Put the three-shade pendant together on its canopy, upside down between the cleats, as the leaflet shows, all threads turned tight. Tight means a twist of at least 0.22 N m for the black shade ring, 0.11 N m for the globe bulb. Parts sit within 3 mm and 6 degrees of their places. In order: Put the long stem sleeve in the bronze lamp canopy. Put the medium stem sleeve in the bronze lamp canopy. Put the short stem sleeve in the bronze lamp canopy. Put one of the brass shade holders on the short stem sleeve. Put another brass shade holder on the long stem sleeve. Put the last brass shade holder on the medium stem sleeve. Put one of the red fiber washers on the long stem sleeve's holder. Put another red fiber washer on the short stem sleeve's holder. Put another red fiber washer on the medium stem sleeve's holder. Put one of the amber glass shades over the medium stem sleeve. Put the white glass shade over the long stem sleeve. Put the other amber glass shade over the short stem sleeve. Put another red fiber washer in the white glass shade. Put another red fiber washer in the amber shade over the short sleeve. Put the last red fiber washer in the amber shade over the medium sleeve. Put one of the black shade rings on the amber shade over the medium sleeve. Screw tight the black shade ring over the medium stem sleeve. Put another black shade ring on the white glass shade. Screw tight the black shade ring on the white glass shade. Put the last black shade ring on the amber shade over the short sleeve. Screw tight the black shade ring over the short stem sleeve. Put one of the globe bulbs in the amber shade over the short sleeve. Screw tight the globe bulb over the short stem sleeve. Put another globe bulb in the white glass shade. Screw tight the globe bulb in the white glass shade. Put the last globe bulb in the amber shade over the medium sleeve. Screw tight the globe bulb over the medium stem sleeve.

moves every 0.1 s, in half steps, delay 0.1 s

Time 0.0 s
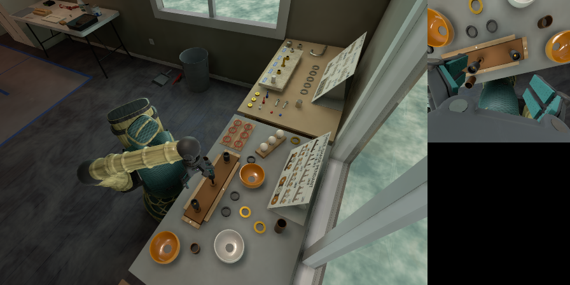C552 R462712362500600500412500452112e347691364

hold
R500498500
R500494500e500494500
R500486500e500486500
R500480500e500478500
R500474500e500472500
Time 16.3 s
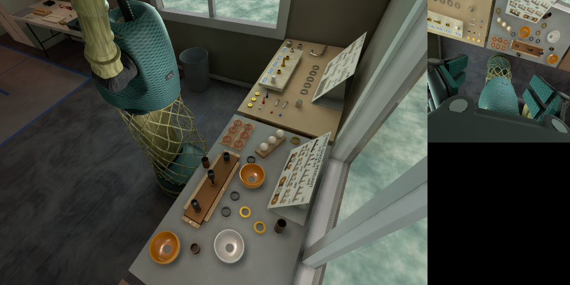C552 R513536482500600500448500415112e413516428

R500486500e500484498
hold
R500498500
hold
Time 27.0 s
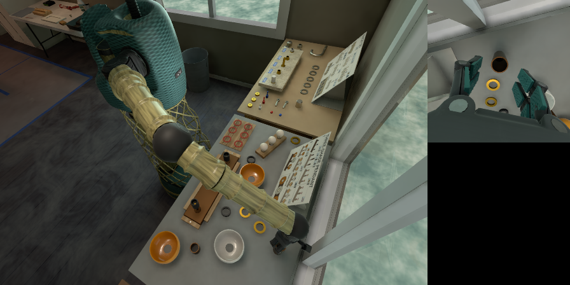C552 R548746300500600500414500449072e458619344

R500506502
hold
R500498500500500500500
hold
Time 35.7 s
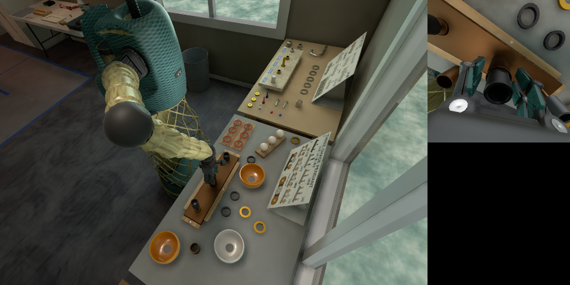C552 R471755387500600500476500403062e438592339

R500456504
R497424510
R494400518500498500510
R488402537
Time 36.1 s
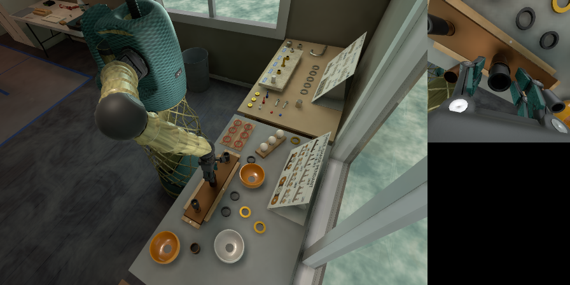C552 R471746388500600500476501403062e435584340

R480424556
R474464578
R469506591
R468540595e569570497
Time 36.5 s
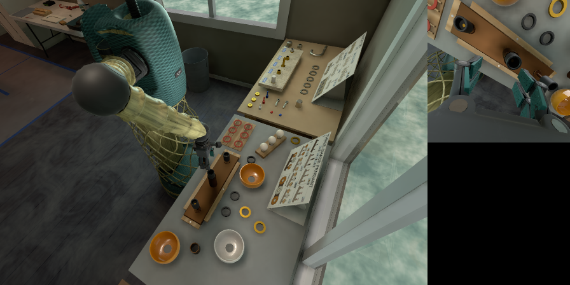C552 R467730399501600500476500403072e431571345

R471560590500500500500e577598492
R476572576e569618489
R482580559
R486572537
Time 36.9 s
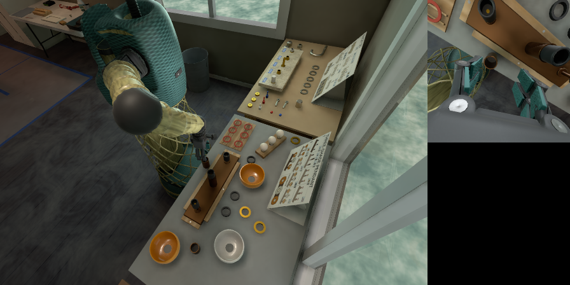C552 R461742418500600499476499403072e446590344

R492556519
R497532510
R499512506
R500502502
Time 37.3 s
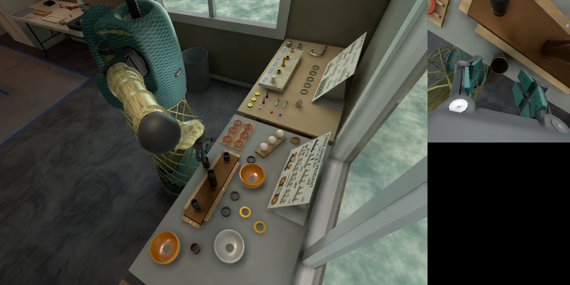C552 R459754423500600500476500403072e453607342

hold
hold
hold
R500518500
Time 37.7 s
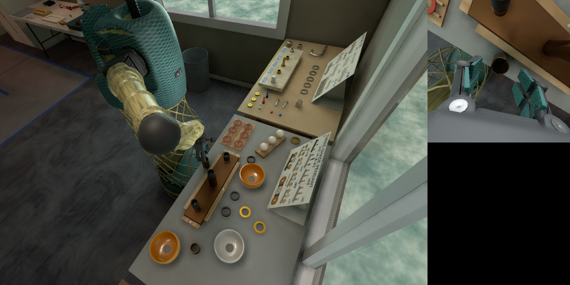C552 R459754423500600500476500403072e452608342

R502538498
R502554496
R500556498
R500546498e510542501
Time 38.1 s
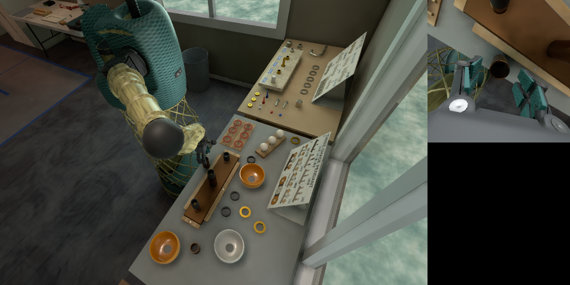C552 R459761423500600500476500403072e454614342

R500532500
R500516502
R500504502500502500465
hold
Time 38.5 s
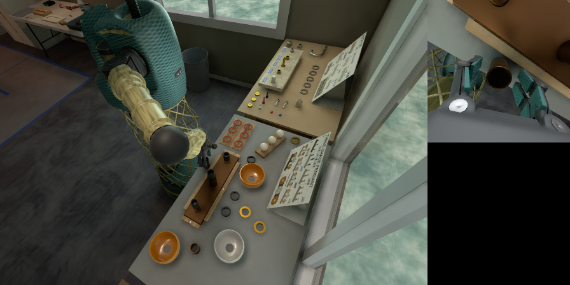C552 R459769422500600500477500403072e456621342

hold
hold
hold
hold
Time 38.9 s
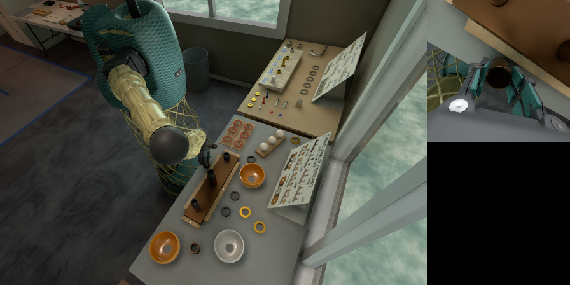C552 R459769422500600500476500403044e455622342

hold
R500500500500500500490
hold
hold
hold
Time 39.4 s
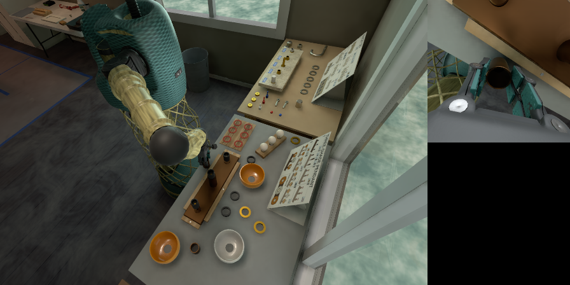C552 R459769422500600500476500403044e455622342

hold
R500474500
R500444500
R502410496
R507390491
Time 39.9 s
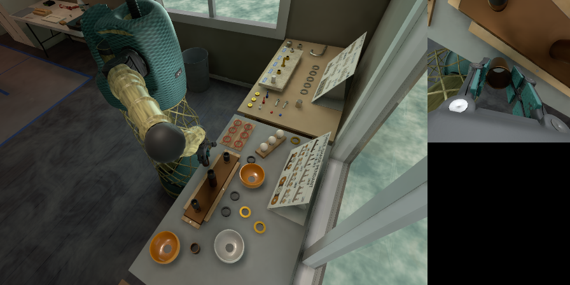C552 R459761422500600500476500403044e454616341

R514386481e451376503
R519392474e447378511
R521398466e446372519
R524402460
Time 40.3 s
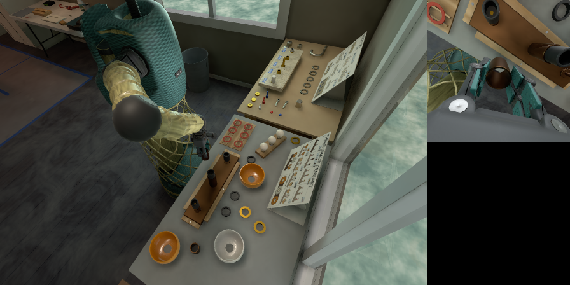C552 R462737417500600500476501403044e443591342

R527406450
R529414431
R531426411e413410521
R523446392e405446503
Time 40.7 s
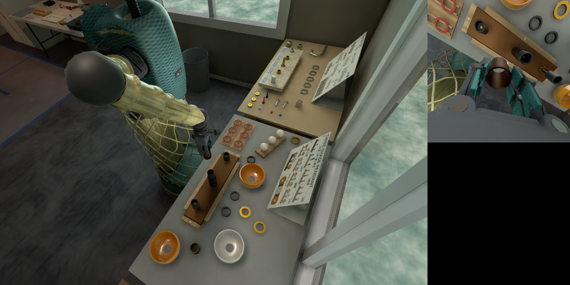C552 R468718405500600501476501403044e429565347

R512466377498500500500e401476486
R495486369e400500476
R477504373e404518470
R460526381e417530470
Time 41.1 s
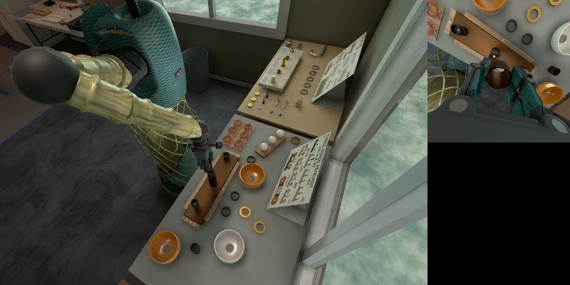C552 R469713379501600501476501403044e407559345

R450544395e437538472
R454564419e469544473
R465576444e499548474
R481566470e518542480
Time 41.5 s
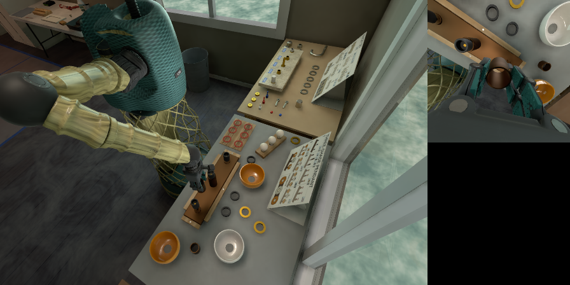C552 R460724360501600501476501403044e392567338

R493546489e521532486
R498522500e515516493
Re504506498
hold
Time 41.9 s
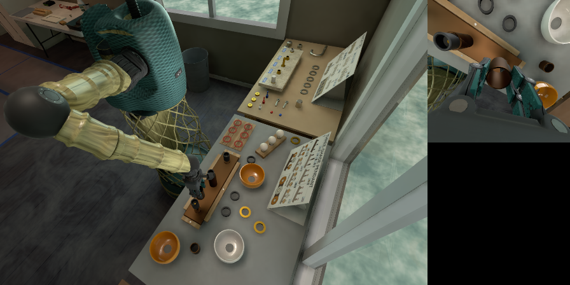C552 R458732357500600500476500403044e395574335

hold
R481504486
R465510472e466506495
R461510470e462508494
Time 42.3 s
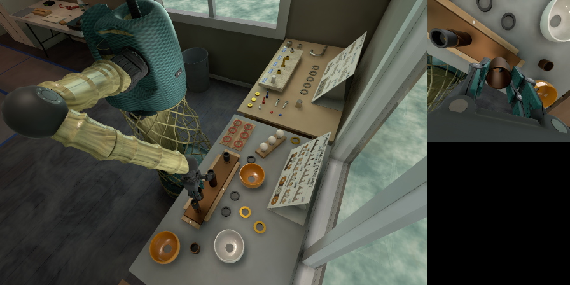C552 R455733355500600500476500403044e394574335

R468508475e474504497
R483508486e490506499
R496510498e504508498
R500516502e511514495
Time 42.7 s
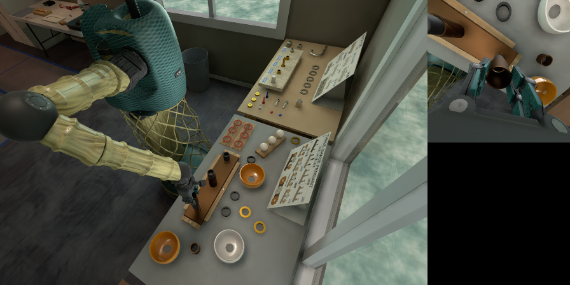C552 R450735351501600500476500403044e388575334

R500524502e511522491
R498536502e515532487
R500544500e518538486
R502548500e516544483
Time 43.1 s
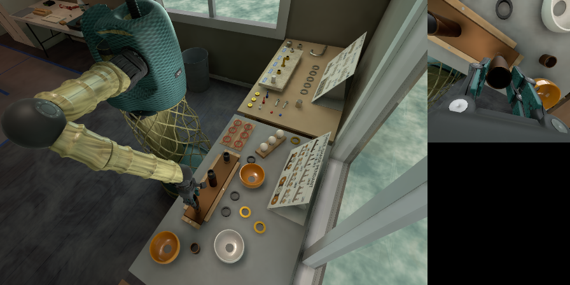C552 R450742351500600500476500403044e391579332

R502552500e514548481
R500554502e516550483
R500554502e516550485
R500548502e513546487
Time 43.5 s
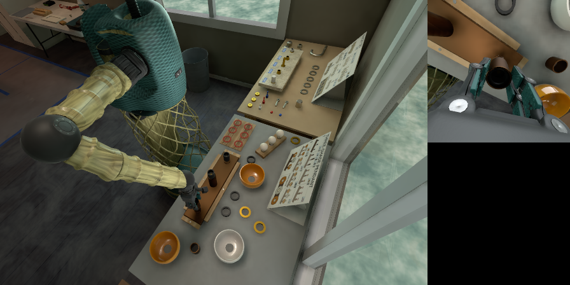C552 R450753351500600500476500403043e395589328

R500542502e511540489
R500532500e509532493
R500522502e503522494
R500510502
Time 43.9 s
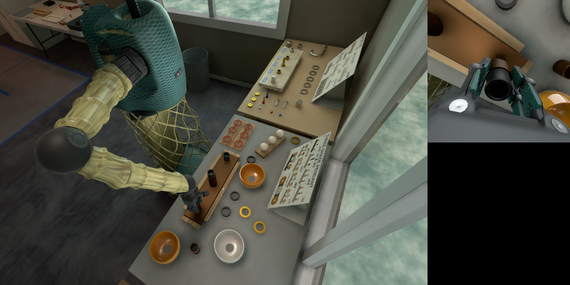C552 R450762351500600500476500403043e398598326

hold
hold
hold
R500498502500500500519
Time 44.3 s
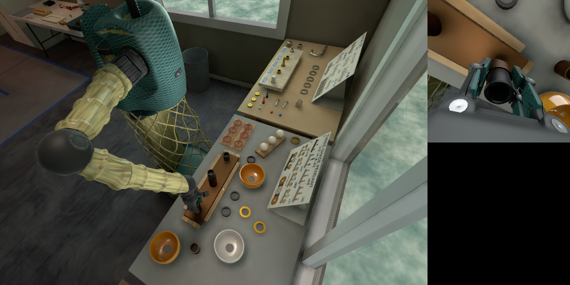C552 R450763351501600500476500403043e398599326

hold
hold
R500500500
R500486500
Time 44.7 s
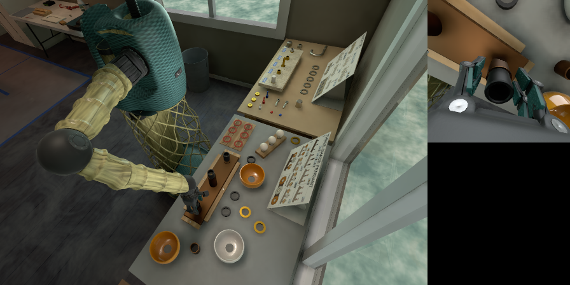C552 R450763351501600500476500403063e398599326

R500462500
R502434498
R501412494e476422524
R500400484500500502510e467412529
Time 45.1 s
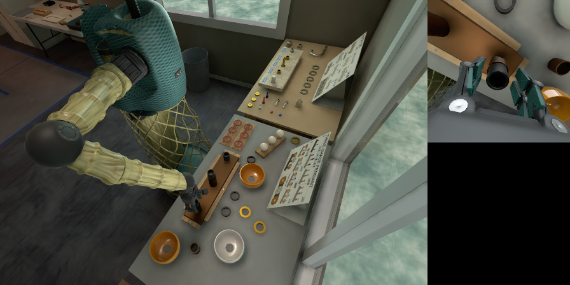C552 R450753350501600500476500403063e395592327

R499400468e459416532
R499408448e451430529
R498440423e448468515
R498480401e454508497
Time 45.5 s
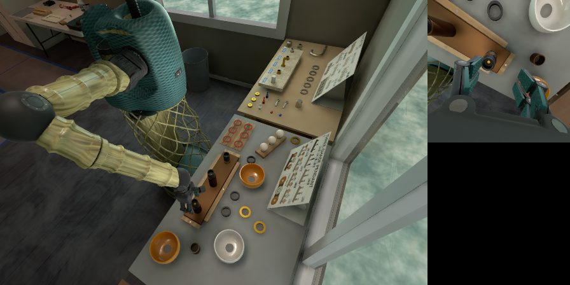C552 R450733341501600500476500403073e385575333

R497520387500500502500e466546482
R498544381e479564474
R499566393e493578469
R499580407e507582471
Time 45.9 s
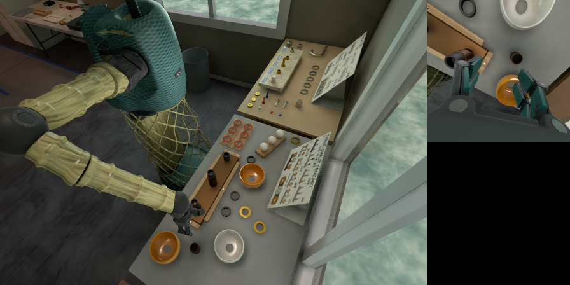C552 R449738318500600501476501403073e377583331

R497588431e523582474
R500586456e528566481
R500570476e529548487
R501552492e525532492
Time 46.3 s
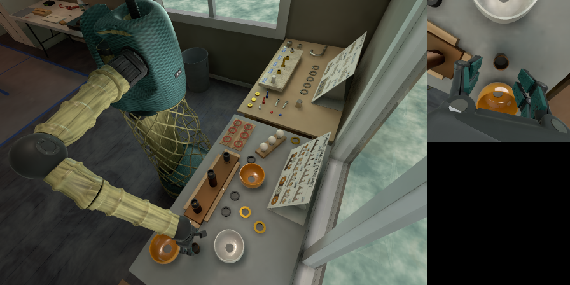C552 R448757304499600501476501403073e380600325

R502526500e515518495
hold
hold
hold
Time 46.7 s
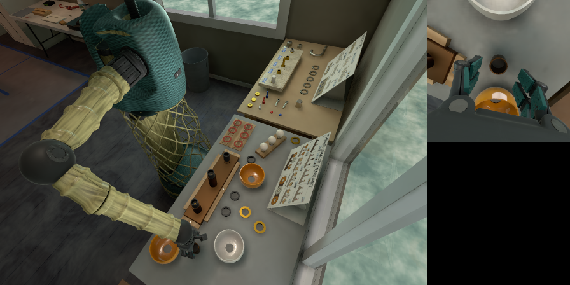C552 R448762303500600500476500403073e384604324

hold
hold
R500520502
R498542500
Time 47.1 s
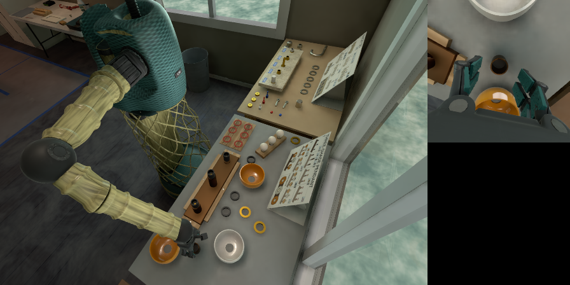C552 R449762304500600500476500403073e384604324

R498558498
R500560498e527538495
R500548502e520534496
R500530504
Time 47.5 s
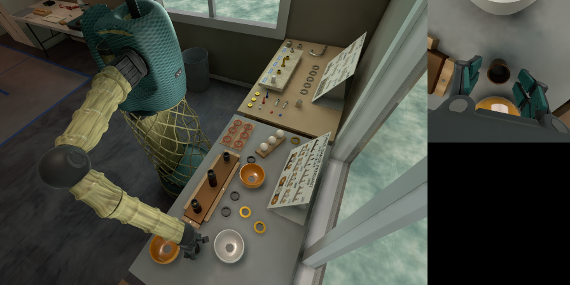C552 R448774303499600500476500403073e390611323

R502512504
R502502504500500500464
hold
hold
